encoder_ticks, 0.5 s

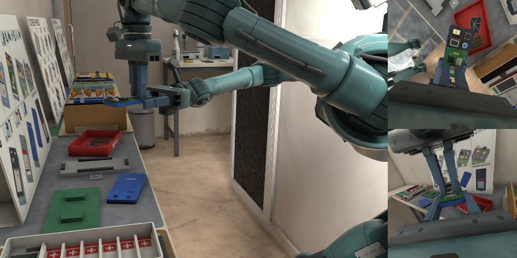R joints 84 20 -93 84 -142 -9 -133, 558 142 103, 32 95 1, 95 -32 0, 49. L joints 117 20 -107 63 115 -96 112, 558 144 130, 1 1 -100, 95 -31 0, 13. Torso joints 253. Base. Camera 86 934 286, 37 -89 -26, -92 -39 1
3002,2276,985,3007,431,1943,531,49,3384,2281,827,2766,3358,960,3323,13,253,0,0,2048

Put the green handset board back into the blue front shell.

3002,2276,986,3008,431,1943,530,37,3380,2283,827,2773,3356,966,3326,0,253,0,0,2048
